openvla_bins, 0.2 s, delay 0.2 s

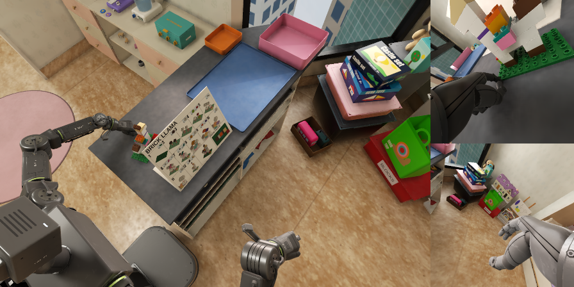R 195 296 732, 5 44 90, 93 -35 12, 44, tips 12 11 104, 20 68 105, 5 68 106, -8 34 55, -18 33 50. L -449 -49 1344, 14 41 90, -97 24 4, 0, tips 28 -66 79, 24 -92 102, 4 -34 54, -8 -32 49, -18 -31 46. Base. Camera 1157, -6 -45 -89

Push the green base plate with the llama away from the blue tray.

128 128 128 128 128 128 141 128 128 128 128 128 128 128 128 128 128 128 128 128 128 128 138 129 127 128 128 128 0 128 128 128 128 128 128 128 128 128 128 128 128 128 128 128 128 128 128
